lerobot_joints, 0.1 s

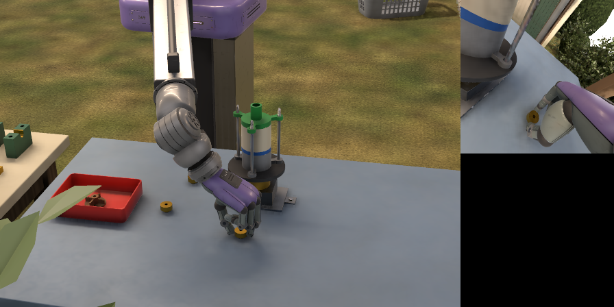R joints -25 76 284 38 -66 -81, 704 420 818, 0 0 -100, -6 100 0, 8, tips 15 28 122, 15 65 122, 6 37 87, -9 31 79, -19 32 70. Torso joints 702. Base. Camera 1735 777 1561, -83 -30 -47, -33 94 -2
{"j1.pos": -24.5, "j2.pos": 76.2, "j3.pos": 283.8, "j4.pos": 37.9, "j5.pos": -66.3, "j6.pos": -81.4, "grip.pos": 9, "thumb_x.pos": 15.2, "thumb_y.pos": 27.7, "thumb_z.pos": 121.9, "index_x.pos": 15.4, "index_y.pos": 64.5, "index_z.pos": 122.3, "middle_x.pos": 6.2, "middle_y.pos": 36.7, "middle_z.pos": 86.9, "ring_x.pos": -8.6, "ring_y.pos": 31.2, "ring_z.pos": 78.6, "little_x.pos": -18.5, "little_y.pos": 32.2, "little_z.pos": 70.5, "t1.pos": 702.0, "forward.pos": 0.0, "left.pos": 0.0, "turn_left.pos": 0.0}

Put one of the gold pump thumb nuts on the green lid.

{"j1.pos": -24.5, "j2.pos": 76.2, "j3.pos": 283.8, "j4.pos": 37.9, "j5.pos": -66.3, "j6.pos": -81.4, "grip.pos": 6, "thumb_x.pos": 15.2, "thumb_y.pos": 31.0, "thumb_z.pos": 121.8, "index_x.pos": 15.4, "index_y.pos": 66.5, "index_z.pos": 122.3, "middle_x.pos": 6.4, "middle_y.pos": 36.4, "middle_z.pos": 86.6, "ring_x.pos": -8.6, "ring_y.pos": 31.3, "ring_z.pos": 77.3, "little_x.pos": -17.8, "little_y.pos": 32.0, "little_z.pos": 70.0, "t1.pos": 702.0, "forward.pos": 0.1, "left.pos": -0.1, "turn_left.pos": 0.0}
